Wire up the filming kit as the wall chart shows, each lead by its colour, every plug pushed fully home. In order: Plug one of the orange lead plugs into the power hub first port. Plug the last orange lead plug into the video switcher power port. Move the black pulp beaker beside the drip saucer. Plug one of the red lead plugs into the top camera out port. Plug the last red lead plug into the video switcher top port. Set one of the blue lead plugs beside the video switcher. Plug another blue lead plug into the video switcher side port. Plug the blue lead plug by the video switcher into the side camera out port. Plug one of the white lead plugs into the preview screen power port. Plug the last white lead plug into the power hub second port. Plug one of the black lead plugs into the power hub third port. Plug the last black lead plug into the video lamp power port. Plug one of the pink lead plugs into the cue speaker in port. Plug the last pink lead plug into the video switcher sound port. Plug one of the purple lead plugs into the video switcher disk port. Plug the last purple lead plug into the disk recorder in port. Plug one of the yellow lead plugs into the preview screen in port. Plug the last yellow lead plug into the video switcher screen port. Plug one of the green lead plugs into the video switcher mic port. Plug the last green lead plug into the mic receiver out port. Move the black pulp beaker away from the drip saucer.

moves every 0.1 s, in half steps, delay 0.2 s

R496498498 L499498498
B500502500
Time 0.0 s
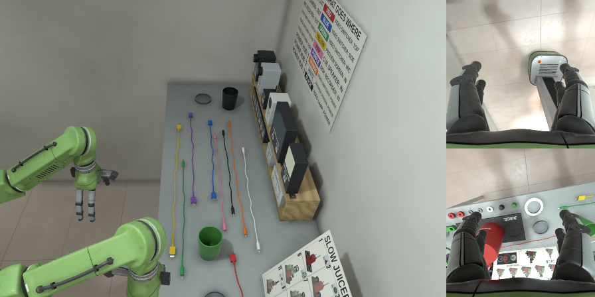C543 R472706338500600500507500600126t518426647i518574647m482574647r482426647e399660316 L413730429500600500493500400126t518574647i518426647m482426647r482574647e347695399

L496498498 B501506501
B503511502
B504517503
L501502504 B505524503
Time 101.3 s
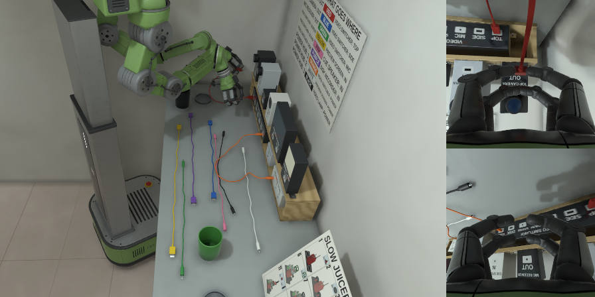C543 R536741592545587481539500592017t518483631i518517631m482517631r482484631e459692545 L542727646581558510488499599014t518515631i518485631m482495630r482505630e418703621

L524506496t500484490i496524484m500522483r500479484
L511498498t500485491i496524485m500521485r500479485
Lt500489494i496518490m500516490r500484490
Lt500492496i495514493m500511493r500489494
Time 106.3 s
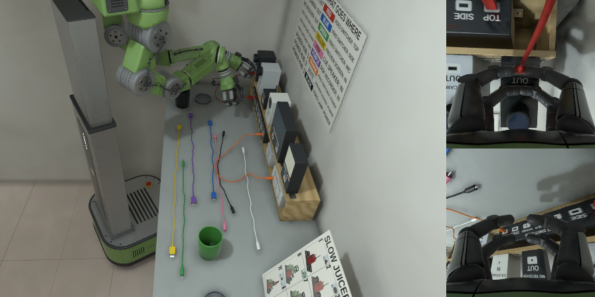C543 R536741591543588480541500591017t518483631i518517631m482517631r482484631e459692545 L558727646589545507492501600014t519514630i518484630m482495630r482505630e427702623

hold
L503496501t500486492i500522487m500520486r500480486
L496496501t500495498i500509497m500508496r500492496
Lt500501500i500501500m500501500r500500501
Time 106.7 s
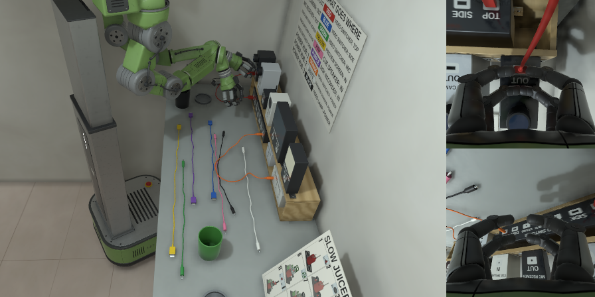C543 R536741591543588480541500591017t518483631i518517631m482517631r482484631e459692545 L558727646589544507492501600014t519515630i518484630m482495630r482505630e428702623

Li500499500m500499500r500501500
Lt500502500i500498500m500499499r500501499
Lt500502500i500498500m500498499r500502499
Lt500504499i500497499m500497499r500503499
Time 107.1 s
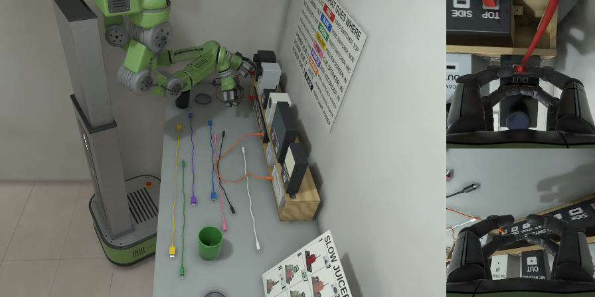C543 R536741591543588480541500591017t518483631i518517631m482517631r482484631e459692545 L558727647590544507492501600018t519516630i518482631m482493631r482507631e427702623

Li500497499
Lt500500499i500498500m500497500r500503500
Lt500498500i500501500m500493500r500507500
Lt500497501i500503501r500507501
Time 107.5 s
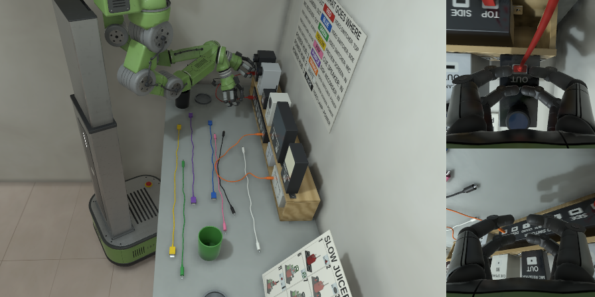C543 R536741591543588480541500591017t518483631i518517631m482517631r482484631e459692545 L558727647590544507492501600024t519520630i518480630m482490630r482509630e427702623

Li500504500
L497498499
L496498501
hold
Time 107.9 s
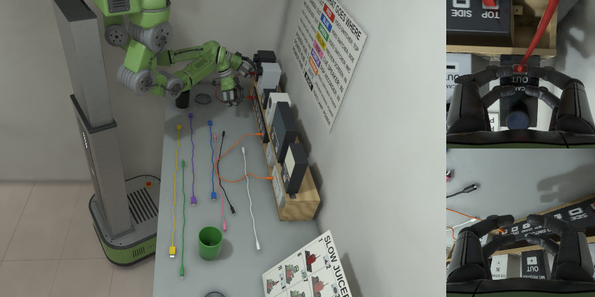C543 R536741591543588480541500591017t518483631i518517631m482517631r482484631e459692545 L558727647590544507492501600019t519517630i518482631m482484630r482516631e427702623

hold
Li500502500
hold
L494496499
L487490499i500503499
L472482498
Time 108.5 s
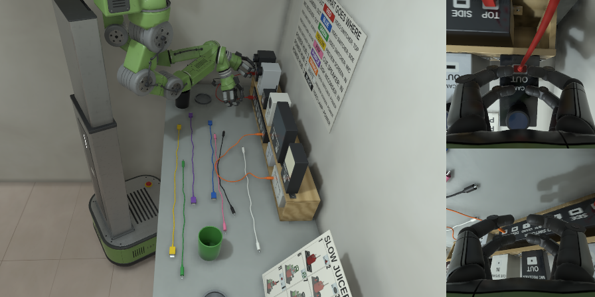C543 R536741591543588480541500591017t518483631i518517631m482517631r482484631e459692545 L558727647590544507492501600018t519517630i518482631m482484630r482516631e427702623

L454470497
L437476497501496504500t500504500i500496499m500495500r500505500
L426492498500490510500i500495500
L431514499499486516500i500495500
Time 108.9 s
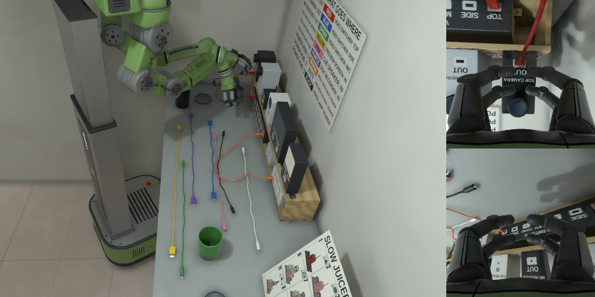C543 R536741591543588480541500591017t518483631i518517631m482517631r482484631e459692545 L551723646589544507491501600016t519517630i518485630m482484630r482516631e422703622

L451530502498480518500
L463520503496478519500
L465494505496476519500
L463472503499478516500
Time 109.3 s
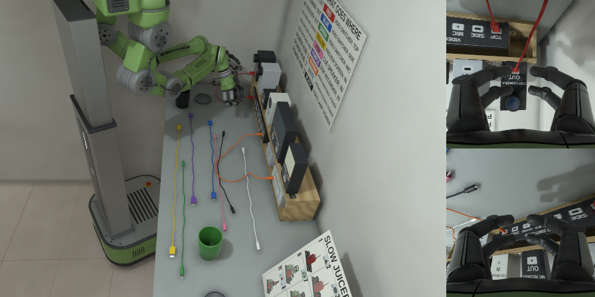C543 R536741591543588480541500591017t518483631i518517631m482517631r482484631e459692545 L537727647581555518478501597025t519521630i518479630m482479630r482521631e412704619

L468464503498482511500
L474468501498486508500
L483478500497490507500
L490486500
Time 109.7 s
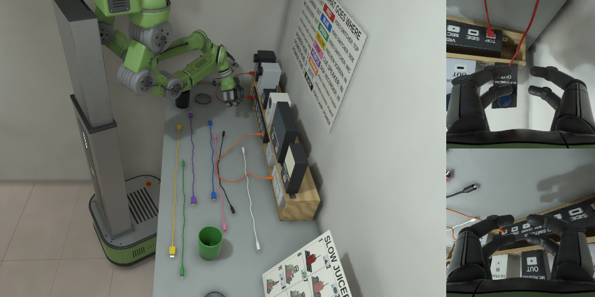C543 R536741591543588480541500591017t518483631i518517631m482517631r482484631e459692545 L531721648574562527466500594025t519521630i518479630m482479630r482521631e411702618

hold
hold
hold
hold
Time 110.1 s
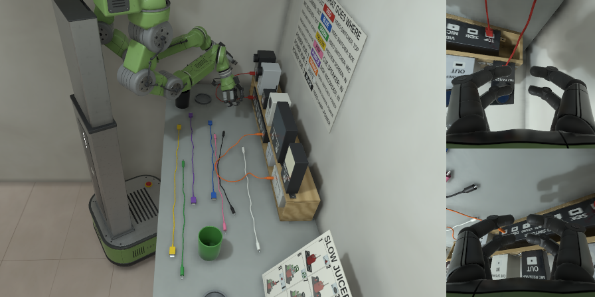C543 R536741591543588480541500591017t518483631i518517631m482517631r482484631e459692545 L529719648571564529463500593026t519521630i518479630m482479630r482521631e411701618

B499500496
B497499486
B494498471
B491498456
B489497444
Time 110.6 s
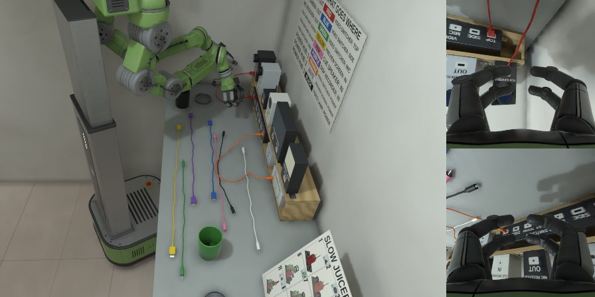C543 R536741589543588479543500590017t518483631i518517631m482517631r482484631e458692543 L530719646572564527464500593026t519521630i518479630m482479630r482521631e412701617

B487497435
B486497429
B485497426
B486496428
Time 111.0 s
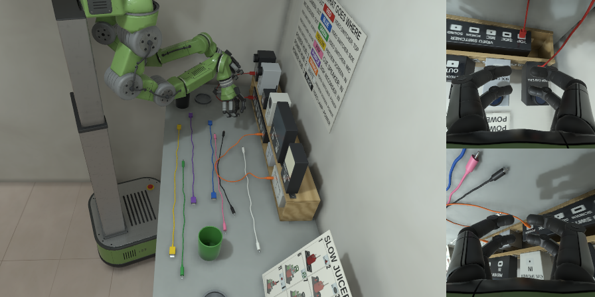C543 R535741560538588472558500581017t518483631i518517631m482517631r482484631e449692529 L539719618575564514482500598026t519521630i518479630m482479630r482521631e419701611

B487497434
B489497443
B491498455
B494498469
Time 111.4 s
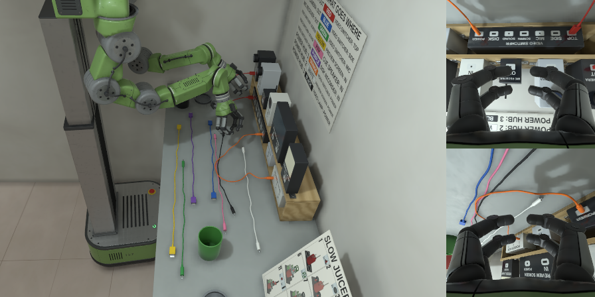C543 R528741533533588466572500569017t518483631i518517631m482517631r482484631e440692519 L543719589577564500500500600026t519521630i518479630m482479630r482521631e423701604

L499500503 B497499484
hold
hold
hold
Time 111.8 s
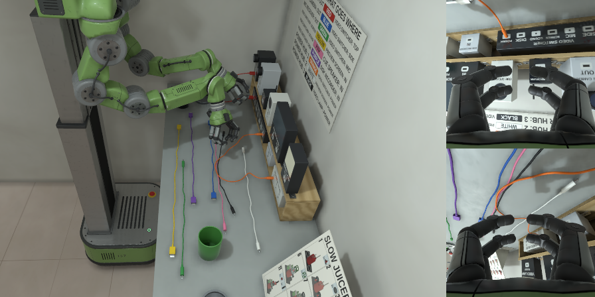C543 R523741518529588463579500562017t518483631i518517631m482517631r482484631e433692513 L543719572576564492510500600026t519521630i518479630m482479630r482521631e425701600

hold
hold
hold
hold
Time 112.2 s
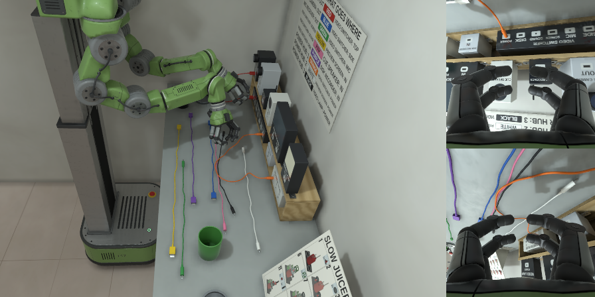C543 R523741519529588463579500562017t518483631i518517631m482517631r482484631e433692514 L543719573576564492510500600026t519521630i518479630m482479630r482521631e425701600

hold
R496500491500504500500t500499500i500501500m500501500r500499500 L497502502500496500500
R493500478500508500500t500496500i500504500m500504500r500495500 L495508506501490502500
R488502457501516502500 L488516511501482504500
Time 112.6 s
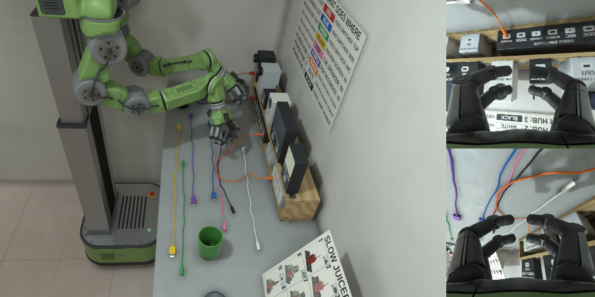C543 R523741519529588463579500562017t518483631i518517631m482517631r482484631e433692514 L543719573576564492510500600026t519521630i518479630m482479630r482521631e425701600

R484504438503526501500t500497500 L483522514499474506500
R480506424503532501500r500499500 L481528518500468507500
R477508416503534501500 L480532521501466509500
R477508414501534502500 L480532521498464508500
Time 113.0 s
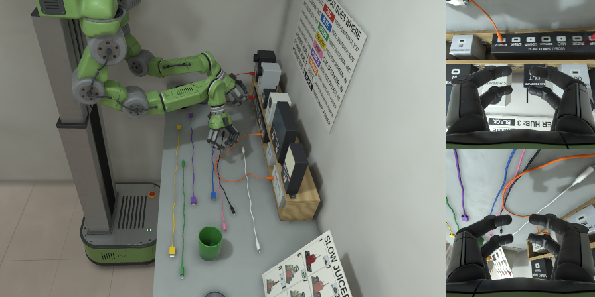C543 R520742509523589460587500550025t518480631i518521631m482520631r482479631e432692511 L541723576575567504494500600026t519521630i518479630m482479630r482521631e424701600

R479506415501534502500 L480532521498464508500
R478506418503534501500 L479530522498464508500
R479506423503532501500 L479530522497464507500
R482504435500528500500 L479530522497464507500
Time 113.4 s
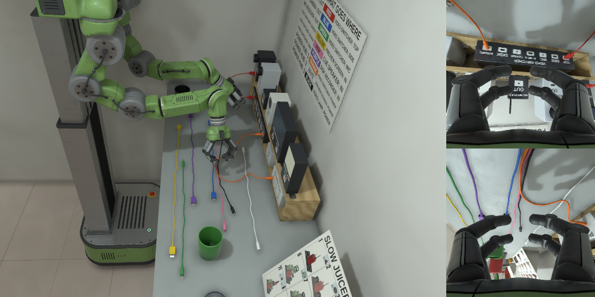C543 R516744490512590458596500527026t518479631i518521631m482521631r482479631e432692508 L537731581567571522469500595026t519521630i518479630m482479630r482521631e426701598

R485502450500522500500 L480530521497466507500
R489502466500514500500 L482526517497472507500
R494500480500508500500 L486520515496478505500
R496500491 L488512511498484504500
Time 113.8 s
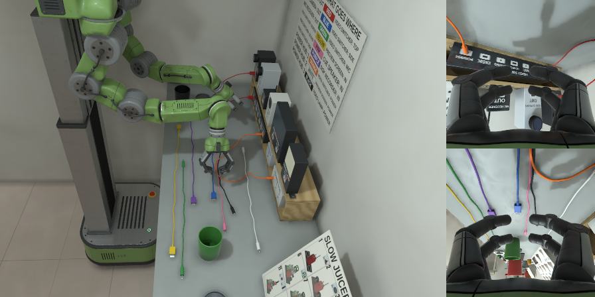C543 R512745477503591458600500508026t518479631i518521631m482521631r482479631e433691506 L533737586556575536446500584026t519521630i518479630m482479630r482521631e429700596

L493506507499490503500
L495502503498496501500
hold
hold
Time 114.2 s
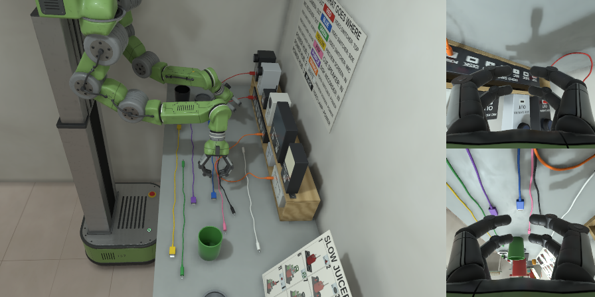C543 R512745475502591458600500506026t518479631i518521631m482521631r482479631e433691506 L531740587551576540438500579026t519521630i518479630m482479630r482521631e430700596

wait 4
R498498504
hold
hold
hold
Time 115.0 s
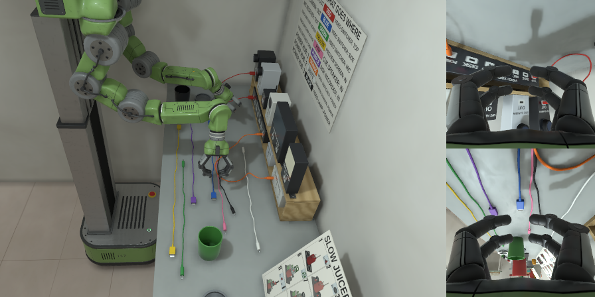C543 R512745475502591458600500506026t518479631i518521631m482521631r482479631e433691506 L531740587550577540438500578026t519521630i518479630m482479630r482521631e430700596

R499502498496502501500
R499506496490502500500
R499516491482500498500
R498524487474498498500
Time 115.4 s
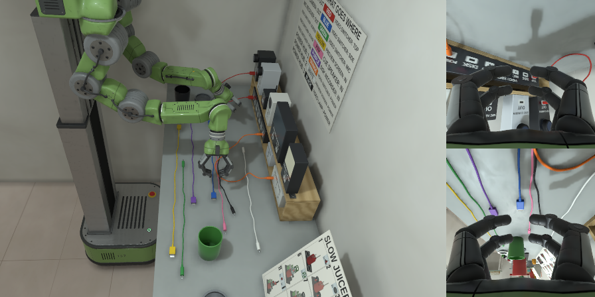C543 R512746475502590457600500505026t518479631i518521631m482521631r482479631e433691506 L531740587550577540438500578026t519521630i518479630m482479630r482521631e430700596

R498532482467500498500
R499536481464500498500
R499542484464498498500
R500546486466498496500
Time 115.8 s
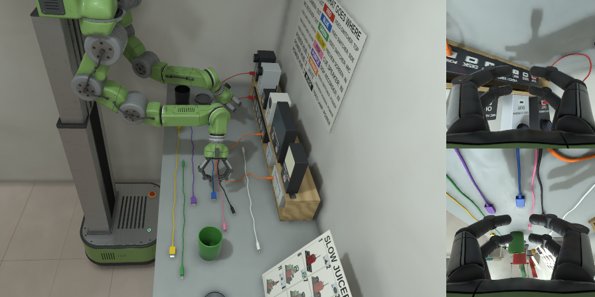C543 R512751471502579439600501505026t518479631i518521631m482521631r482479631e434696508 L531740587550577540438500578026t519521630i518479630m482479630r482521631e430700596

R498546489472498498500
R498542494479498497500t500504500i500497500m500497500r500503500
R498530497486500497500t500506500i500495500m500495500r500505500
R497518499i500495500m500495500r500505500
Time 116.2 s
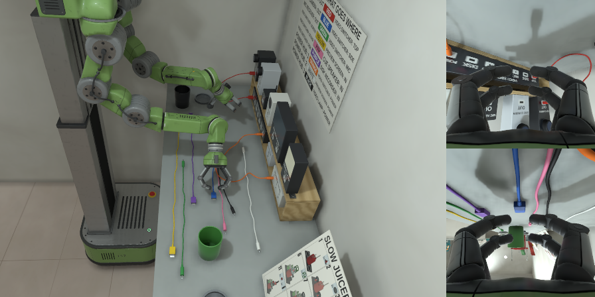C543 R512761468504564423600501506025t518479631i518521631m482521631r482479631e436700509 L531740587550577540438500578026t519521630i518479630m482479630r482521631e430700596

R498508501497500499500t500503500i500495500m500495500r500505500
R498502501t500498500i500500499m500495500r500505500
Rm500495500r500505500
Ri500501500m500495500r500505500
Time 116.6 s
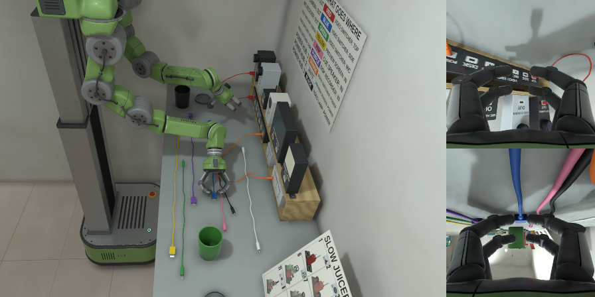C543 R512764468504560420600500505017t518484631i518517631m482515631r482484631e437701509 L531740588550577540438500578026t519521630i518479630m482479630r482521631e430700596

Rm500495500r500505500
Rm500495500r500505500
Rm500495500r500505500
Rm500494500r500505500
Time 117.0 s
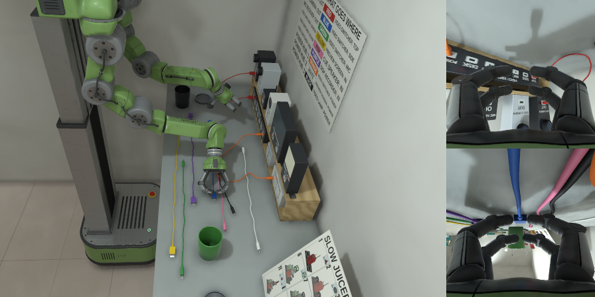C543 R512764468504560420600500505019t518482631i518518630m482510631r482490631e437701509 L531740587550577540438500578026t519521630i518479630m482479630r482521631e430700596

R497500499m500494500r500506500
Rm500494499r500506499
Rt500505498i500495498m500493495r500507495
Rt500512494i500484492m500483487r500516487
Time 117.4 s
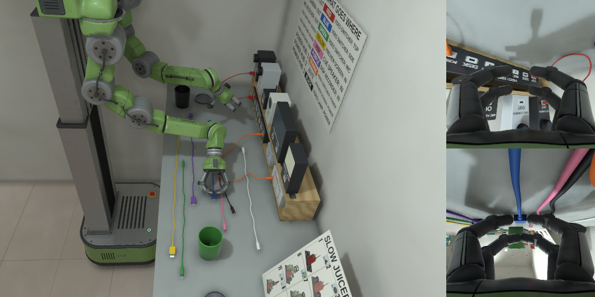C543 R512764468504560420600500505019t518482631i518518631m482506633r482493632e437701509 L531740588550577540438500578026t519521630i518479630m482479630r482521631e430700596

Rt500518490i500476485m500475479r500524479
Rt500517489i500475483m500474477r500526478
Rt500517490m500474479
Ri500474484
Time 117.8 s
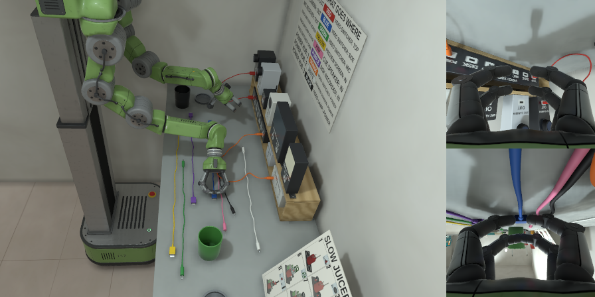C543 R512764468504560420600500505014t518486630i518516630m482504631r482495631e437701509 L531740588550577540438500578026t519521630i518479630m482479630r482521631e430700596

hold
R498498501t500517489i500473483
R498490501 L494500499500496500500
R498478504504498499500 L491500497498490501500
